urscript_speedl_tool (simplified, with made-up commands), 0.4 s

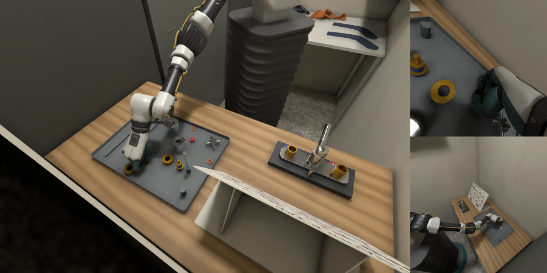R -247 587 372, 0 100 0, -39 0 -92, 8, tips 17 30 107, 18 61 109, 6 44 69, -10 40 61, -21 40 56. Base. Camera 589, -3 76 65, 100 4 0

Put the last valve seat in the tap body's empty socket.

speedl(in_tool([0.000, 0.001, -0.056, 0.00, 0.00, 0.00]), a=5)
rq_move(255)
set_thumb([0.000, 0.000, 0.000])
set_index([0.000, 0.000, 0.000])
set_middle([0.000, 0.000, -0.008])
set_ring([0.000, 0.002, -0.007])
set_little([-0.002, 0.001, -0.008])
set_base([0.000, 0.000, 0.000])
